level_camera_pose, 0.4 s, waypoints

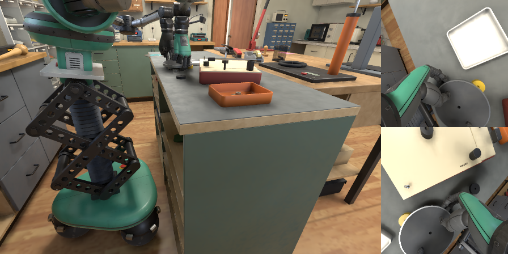R -42 157 953, -26 78 56, 32 62 -72, 19, tips 15 39 123, 24 74 126, 6 74 126, -10 40 60, -21 39 54. L -92 158 1060, 26 79 -56, 35 -62 -71, 19, tips 15 -34 123, 23 -68 125, 6 -67 125, -10 -42 56, -22 -42 51. Base. Camera 1057, 1 47 88, 100 -1 0
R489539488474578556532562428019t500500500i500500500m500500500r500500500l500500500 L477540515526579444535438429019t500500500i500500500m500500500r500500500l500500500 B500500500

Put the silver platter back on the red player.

R490533489474579556532561428005t501511496i499490498m500490497r500501497l500501498 L477533515526579444535439429004t502489496i499509498m499508497l501501501
